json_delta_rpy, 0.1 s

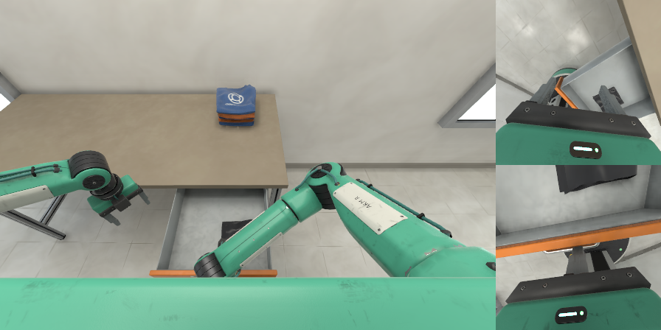R 224 94 752, 0 1 -100, 1 -100 -1, 0. L 398 362 942, -1 0 -100, 72 -70 -1, 87. Base. Head 0 52. Camera 129 3 1518, 61 0 -79, 0 -100 0

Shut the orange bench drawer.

{"right": {"position": {"x": 0.4, "y": 0.2, "z": -2.1}}, "left": {"position": {"x": -2.2, "y": 5.5, "z": 1.0}, "rotation": {"roll": 0.2, "pitch": 0.0, "yaw": 0.8}}}
